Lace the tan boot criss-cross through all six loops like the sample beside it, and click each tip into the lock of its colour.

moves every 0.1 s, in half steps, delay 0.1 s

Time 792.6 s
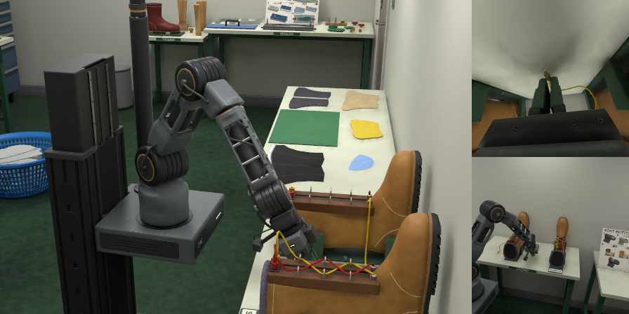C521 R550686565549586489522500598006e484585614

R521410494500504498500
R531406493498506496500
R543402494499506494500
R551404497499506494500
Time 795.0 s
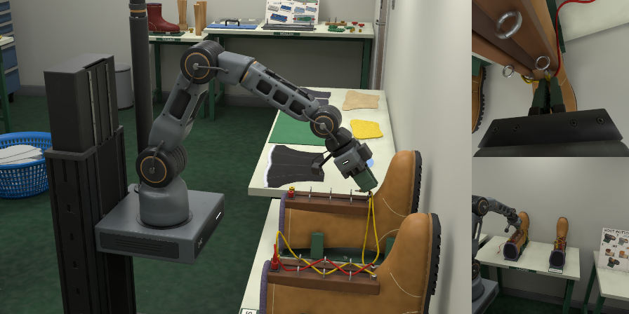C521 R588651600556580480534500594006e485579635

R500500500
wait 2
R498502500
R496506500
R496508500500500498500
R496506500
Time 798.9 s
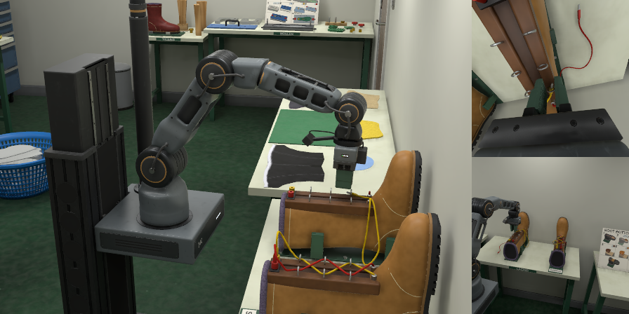C521 R571653606496600501528500596017e494585632

R502524498
R502516498
R502508498
hold
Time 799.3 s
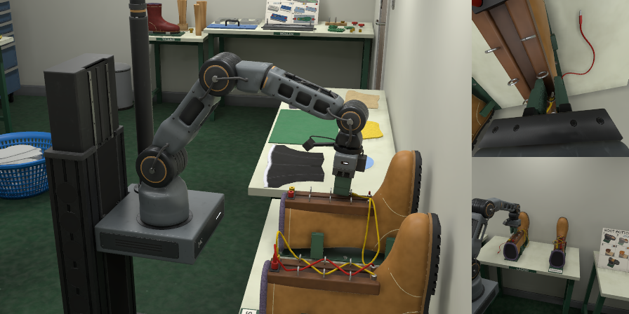C521 R571657606492600502528500596017e497586631

R500500500
R500500500500500500483
R500500500
hold
hold
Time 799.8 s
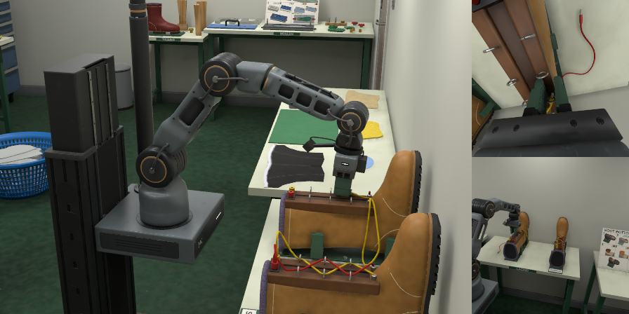C521 R571657606492600502528500596016e497586631

hold
hold
hold
hold
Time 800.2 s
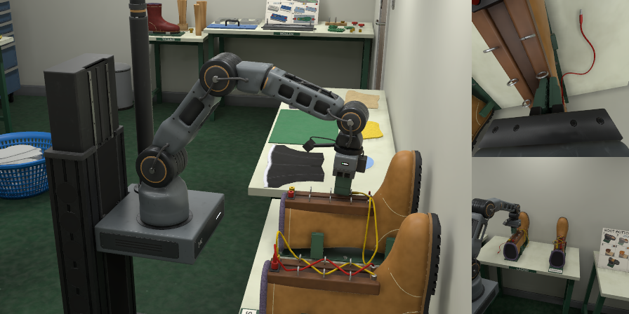C521 R571657606492600502528500596003e497586631

hold
R498496498503496512500
R496494496505488525500
R497492494507480531500
R495490491507474533500
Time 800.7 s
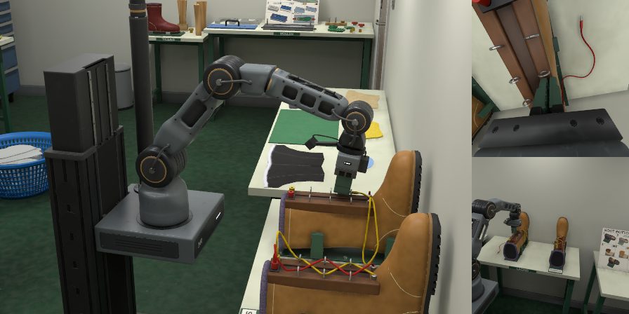C521 R570656605481598504522501598003e502591629

R491488489503464530500
R489490487499454524500
R485488486499448514500
R482486480499446506500
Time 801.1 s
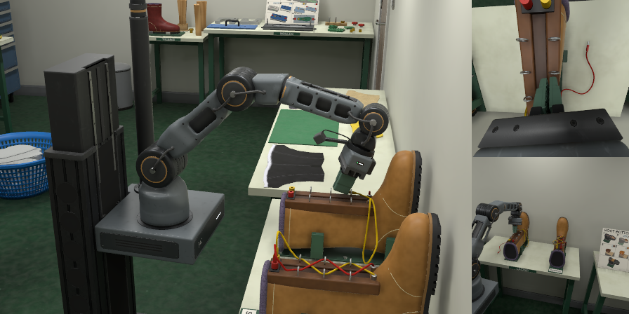C521 R569654603463593499498500600003e507595629

R483490472502446496500
R488494465505446488500
R490496461508446483500
R492498463510446483500
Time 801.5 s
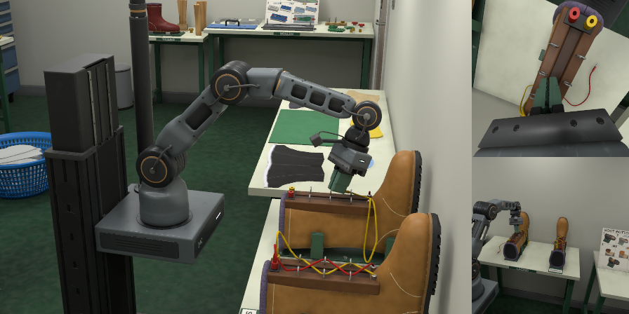C521 R565653597467593486458499591003e502590630

R490500461512448483500
R490504457516450484500
R491506455518452484500
R494508461516458486500
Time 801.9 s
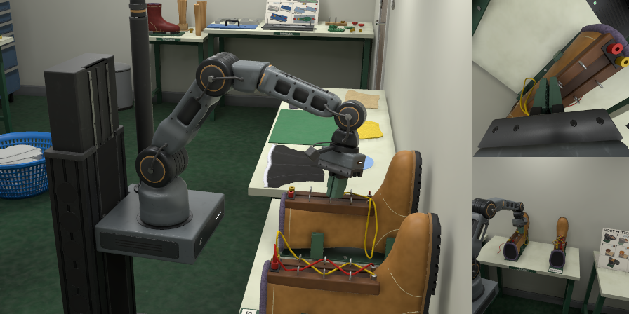C521 R563653588488598487424499565003e493585627

R500512480513470487500
R506516501513484491500
R509516513511494493500
R508516515511498495500
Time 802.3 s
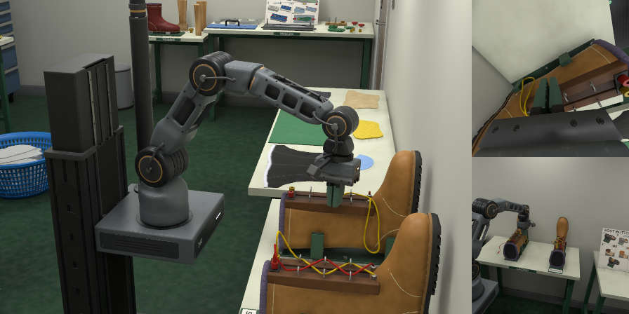C521 R563655584498600495414501550003e491584625

R505512511506498497500
R504510504502498498510
hold
hold
